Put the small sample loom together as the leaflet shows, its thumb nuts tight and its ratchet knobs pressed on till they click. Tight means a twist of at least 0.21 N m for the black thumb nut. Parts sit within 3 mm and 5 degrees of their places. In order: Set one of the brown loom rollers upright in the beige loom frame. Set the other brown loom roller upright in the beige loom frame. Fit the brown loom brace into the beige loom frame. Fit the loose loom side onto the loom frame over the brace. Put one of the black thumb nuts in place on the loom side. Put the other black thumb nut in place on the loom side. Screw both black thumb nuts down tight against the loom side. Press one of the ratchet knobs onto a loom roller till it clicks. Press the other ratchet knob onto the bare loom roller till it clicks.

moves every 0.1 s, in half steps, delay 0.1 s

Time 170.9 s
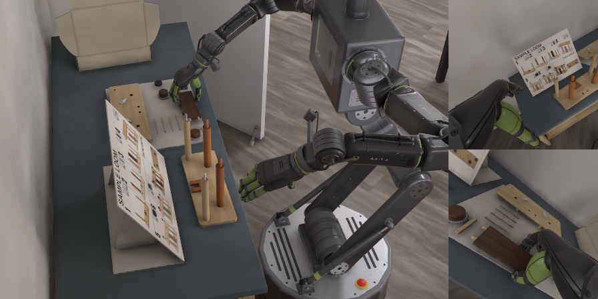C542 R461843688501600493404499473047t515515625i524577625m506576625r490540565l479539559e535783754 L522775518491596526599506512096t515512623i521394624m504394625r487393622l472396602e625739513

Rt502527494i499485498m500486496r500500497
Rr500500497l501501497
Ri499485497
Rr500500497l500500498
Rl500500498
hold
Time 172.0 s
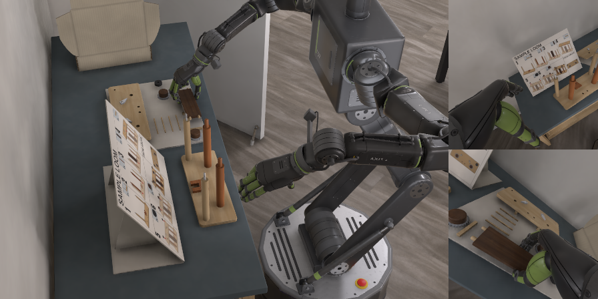C542 R461839688499600493404498473044t515516624i524575625m506576625r490541557l479541552e535782755 L522775518491596526599506512096t515512623i521394624m504394625r487393622l472396602e625739513

R514474475500490520500
R516478468500488527500r500501499
R519480466499486533500
R521482462501484534500
R523482461502484533500e518520497
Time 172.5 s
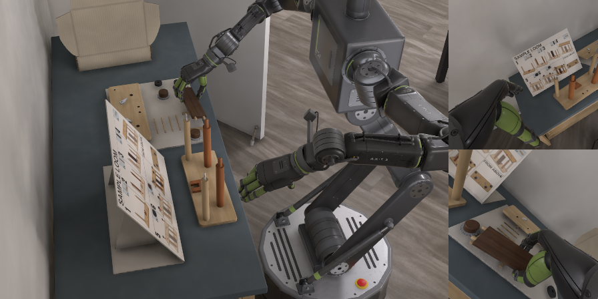C542 R464833680476597493411476462044t516516624i524575625m506575625r490542556l478542551e539782756 L522775518491596526599506512096t515512623i521394624m504394625r487393622l472396602e625739513

R523482458502486533500e518524494
R523484458502486533500
R523484458503486535500
R525482457503486535500
R525480454505486534500
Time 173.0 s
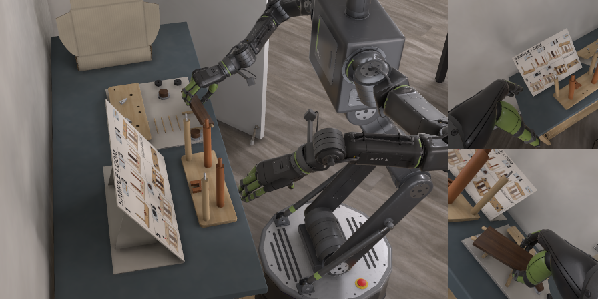C542 R469828668448585491429451450044t516516624i524575625m506575625r490542556l478542551e544790754 L522775518491596526599506512096t515512623i521394624m504394625r487393622l472396602e625739513

R529480451506488535500
R529482449506488535500
R532480446508488534500
R533480443511490534500e517540465
R534480442511490534500e514540462
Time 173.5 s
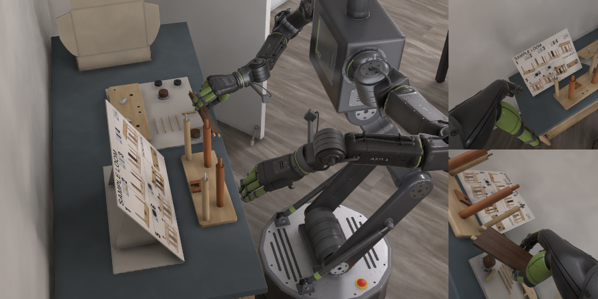C542 R476822653425565489454436438044t516516624i524575625m506575625r490542556l478542551e552803746 L522775518491596526599506512096t515512623i521394624m504394625r487393622l472396602e625739513

R535478439512488533500
R537480435514490532500
R537480433515490531500
R539482431519490528500
R538482430521490529500
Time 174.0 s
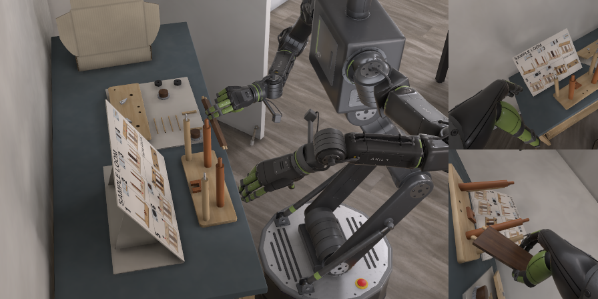C542 R486816635410541488480436426044t516516624i524575625m506575625r490542556l478542551e555813734 L522775518491596526599506512096t515512623i521394624m504394625r487393622l472396602e625739513

R536482428523492528500e487524445
R535486429523492525500
R529488429527490523500
R525492429528490521500
R519494436529490519500
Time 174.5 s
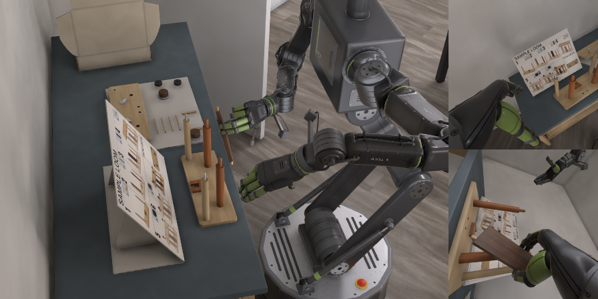C542 R495812613403519488502456410044t516516624i524575625m506575625r490542556l478542551e551821716 L522775518491596526599506512096t515512623i521394624m504394625r487393622l472396602e625739513

R512498439529490519500
R503502443530488517500
R495506449530488517500e450492463
R488510454529488519500
R482512459525488517500
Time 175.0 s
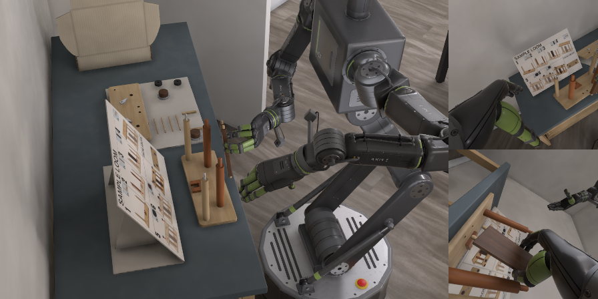C542 R496812598402507483515482403044t516516624i524575625m506575625r490542556l478542551e543821706 L522775518491596526599506512096t515512623i521394624m504394625r487393622l472396602e625739513

R481512467522488513500
R484510479517490510500
R487506490510494507500
R495502496
hold
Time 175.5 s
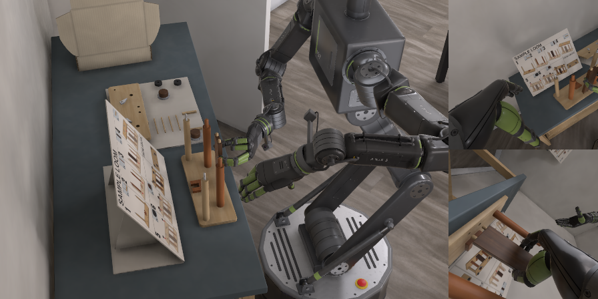C542 R491815590403500476524500403044t516516624i524575625m506575625r490542556l478542551e534818701 L522775518491596526599506512096t515512623i521394624m504394625r487393622l472396602e625739513

R501498502500500500500
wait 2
R501500502501500502500
R502502499503498500500
R502502499503498500500
R500502500503500500500
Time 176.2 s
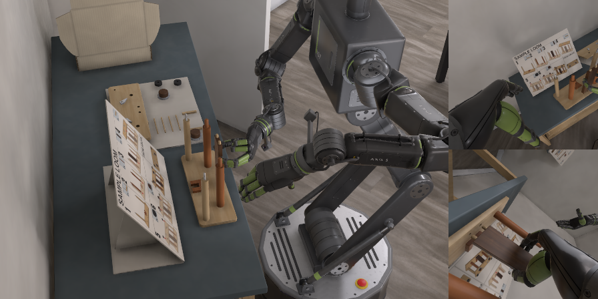C542 R492815590403500475525501403044t516516624i524575625m506575625r490542556l478542551e533817701 L522775518491596526599506512096t515512623i521394624m504394625r487393622l472396602e625739513

R501500502501500502500
R501498502
hold
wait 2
R501500502
R500502503
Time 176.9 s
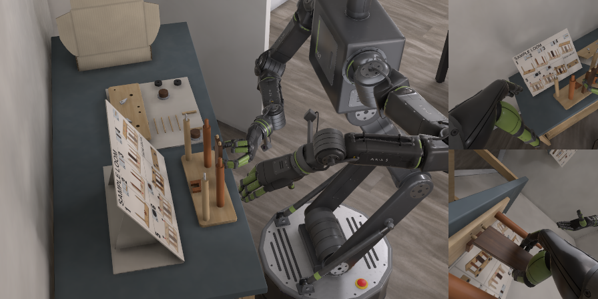C542 R492816590403499475525503403044t516516624i524575625m506575625r490542556l478542551e533817701 L522775518491596526599506512096t515512623i521394624m504394625r487393622l472396602e625739513

R501504504
R501506504
R501506502
R501504502
hold
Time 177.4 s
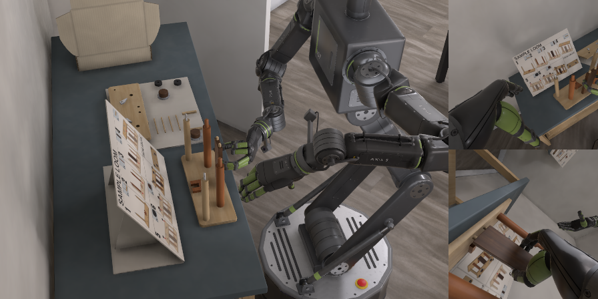C542 R492818590403500475525502403044t516516624i524575625m506575625r490542556l478542551e534818701 L522775518491596526599506512096t515512623i521394624m504394625r487393622l472396602e625739513

hold
hold
R500502503
R500504503
R501504502
R501504502
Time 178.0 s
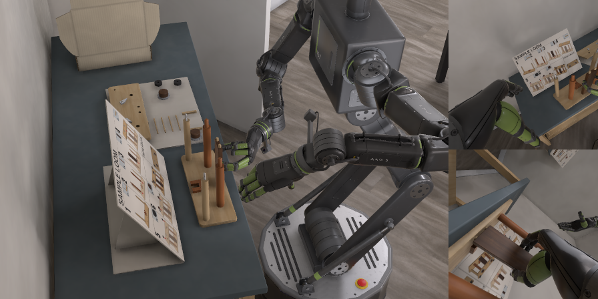C542 R492819590403499475525503403044t516516624i524575625m506575625r490542556l478542551e534818701 L522775518491596526599506512096t515512623i521394624m504394625r487393622l472396602e625739513

hold
hold
R501500502
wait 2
R500500503t501514498i499493499m500494499
Rt501500500i500499500m500499500
Rt500498500i500502500m500502500
Rt500496500i500504500m500504500
Rt500491500i500511500m500511500r500499502l500499501
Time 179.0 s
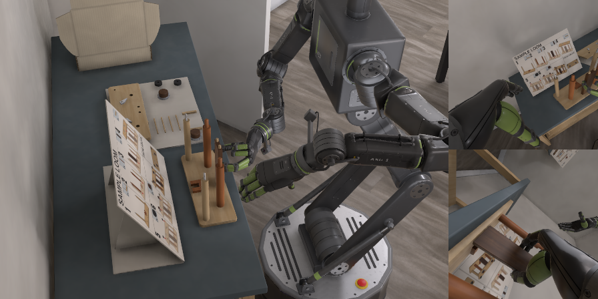C542 R492819590403499475525502403048t516513624i524577625m506577625r490542556l478542551e535818701 L522775518491596526599506512096t515512623i521394624m504394625r487393622l472396602e625739513

Rt500490500i500512500m500512500r500497503l500498504
Rt499493500i500508500m500508500r500499506l500499503
Rt499498500r500499504l501499506
R507498502r500500503
R514498505t500501500r500500502l501499504
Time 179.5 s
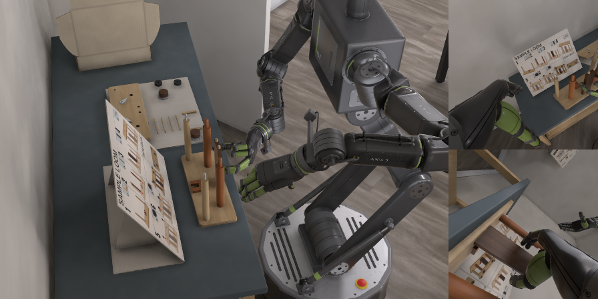C542 R491820590403500475525503403069t515504625i524588626m507588625r490540561l478540555e535818701 L522775518491596526599506512096t515512623i521394624m504394625r487393622l472396602e625739513

R524498509r500500502
R533498511r500500502
R538496511r500500502
R536498511r500500502e514504505
R526498508
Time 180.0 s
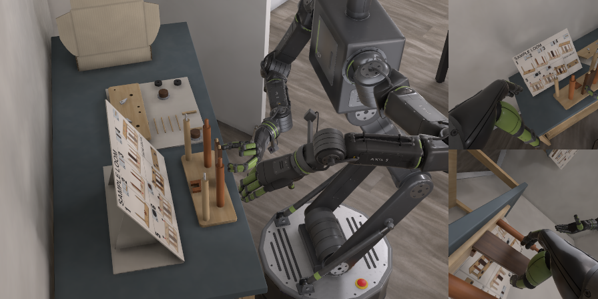C542 R498820592403500475525503403068t515505625i524588626m507588625r490540565l479539559e539820703 L522775518491596526599506512096t515512623i521394624m504394625r487393622l472396602e625739513

R516498505
R508498504
hold
hold
hold
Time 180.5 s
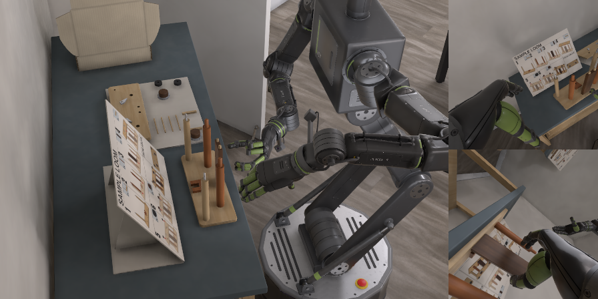C542 R502820593403499475525503403068t515505625i524588626m507588625r490540566l479539559e540820704 L522775518491596526599506512096t515512623i521394624m504394625r487393622l472396602e625739513

Rt500495500i500507499m500503500r500500501
Rt499482498i499521494m499514497r499502515l500499505
Rt499469491i498531488m499526492r497525542l499506529
Rt498467484i497530485m498534486r495565545l494540545
Rt499476485i498522487m498524489r497588521l489578526
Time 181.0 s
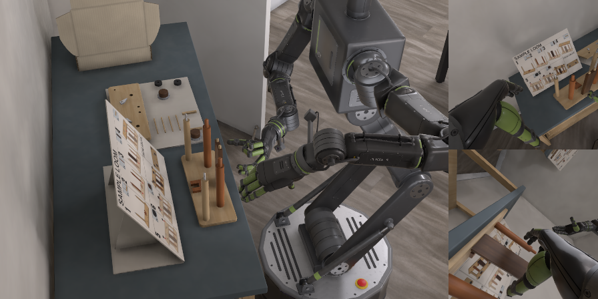C542 R502820593403499475525503403096t514482620i523613618m506607621r488549596l479539577e540820704 L522775518491596526599506512096t515512623i521394624m504394625r487393622l472396602e625739513

Rt501487489i499512492m499515491r500568498l491579496
Rm499508494l494548479
Rr501509495l500516486
R501500504t501504503i500494505m500495505r501494505l503496504
R502504513497504500500t500512510i500488510m500489510r500488509
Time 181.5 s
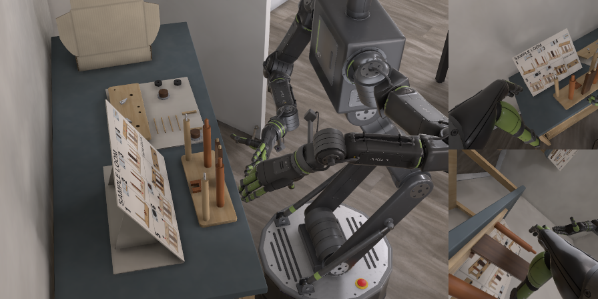C542 R502819593403499475525503403096t515464607i521630607m504630608r487630605l469622587e540820704 L522775518491596526599506512096t515512623i521394624m504394625r487393622l472396602e625739513

R502508526494508499500t500512509i500488510m500489510
R505514546492516496500t500507506i500499501m500500499r500496503l501498502
R504522566487522492500t500506503i500497501m500499500r500498502l501498502
R501526579484526492500t500498498i500498501m500498501e544506539
R496524582483528490500t500498498r500499501e539502539
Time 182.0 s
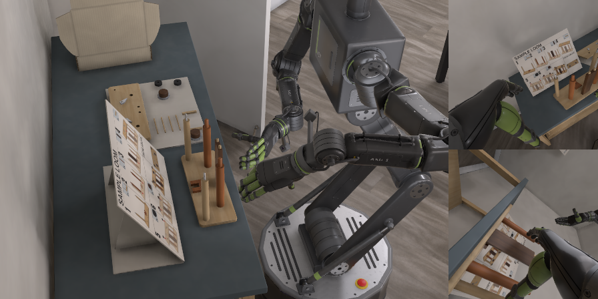C542 R503824605401502488512494401096t515477617i521619616m504621616r487618614l472616594e548822709 L522775518491596526599506512096t515512623i521394624m504394625r487393622l472396602e625739513

R490522580482530489500t500499500e537500533
R483520578482530489500t500505502i500497501m500498500e530496527
R475516573482528489500t500514505i500492503m500496501
R466510568480528487500t500502500i500499500m500500501
R458506564479528486500t500505502i500498501m500499501
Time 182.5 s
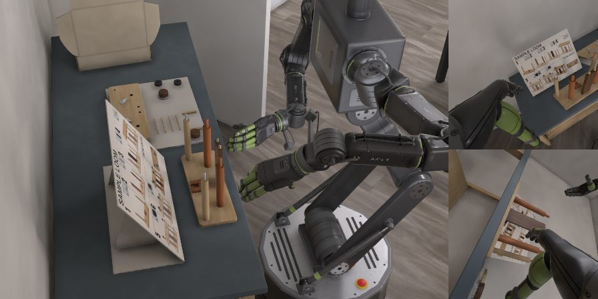C542 R498830628402514515481475405096t515483619i521612619m504615619r487618615l472615594e557821720 L522774518491596526599506512096t515512623i521394624m504394625r487393622l472396602e625739513

R452502556481526484500t500493498i500505498m500502500
R443498550480524483500
R435494546480522483500
R428490541480520480500e476496498
R425488536479520478500e467496492
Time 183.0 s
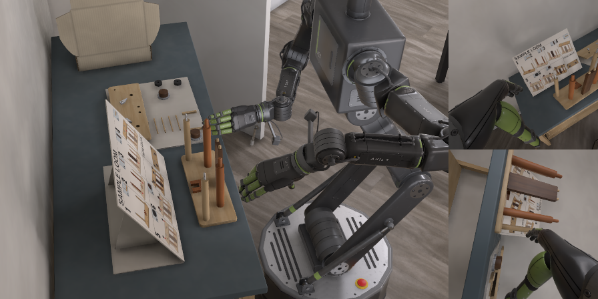C542 R484830641410532530459464416096t515477617i521617617m504617619r487618615l472615594e557820722 L522775518491596526599506512096t515512623i521394624m504394625r487393622l472396602e625739513

R418486531479520478500
R417484526479518478500
R416484525481516477500
R414484522479516476500
R414486519479516476500
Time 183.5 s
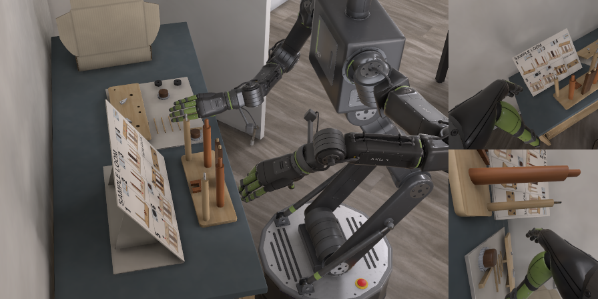C542 R462828649426557536437460433096t515477617i521617617m504617619r487618615l472615594e546819718 L522775518491596526599506512096t515512623i521394624m504394625r487393622l472396602e625739513

R417488519479514476500e442482479
R420490520479512476500
R421492521478512474500
R426494520480512473500
R431498521481512474500
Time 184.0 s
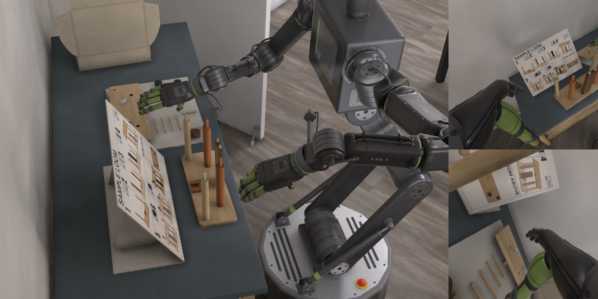C542 R438826655450581531418468452096t515477617i521617617m504617619r487618615l472615594e528813710 L522775518491596526599506512096t515512623i521394624m504394625r487393622l472396602e625739513

R435502523478512474500
R437504527478512474500
R443508527478510474500
R447512529478510474500
R452516533481510474500
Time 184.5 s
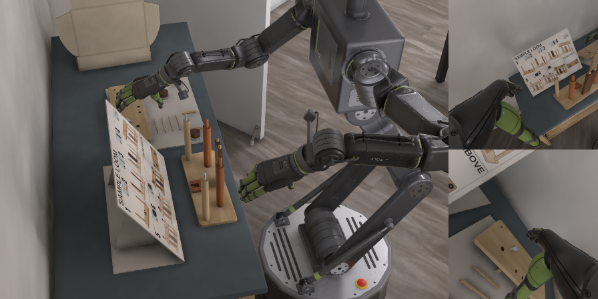C542 R423829660474595518408481465096t515477617i521617617m504617619r487618615l472615594e518806706 L522775518491596526599506512096t515512623i521394624m504394625r487393622l472396602e625739513

R458518534481510474500
R463520535481510477500
R471518531483508480500
R481514522486506485500
R490506513491504492500
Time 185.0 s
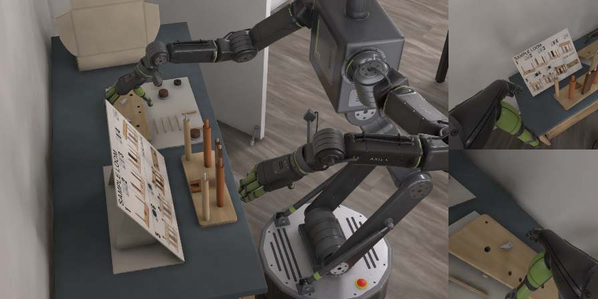C542 R413835668498600501403498476096t515477617i521617617m504617619r487618615l472615594e508796702 L522775518491596526599506512096t515512623i521394624m504394625r487393622l472396602e625739513

R496502508
R501500504500500500500
hold
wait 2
R502502503t500502501m500499500r500499501l500499501
R502508503t500506503i500498501m500498501
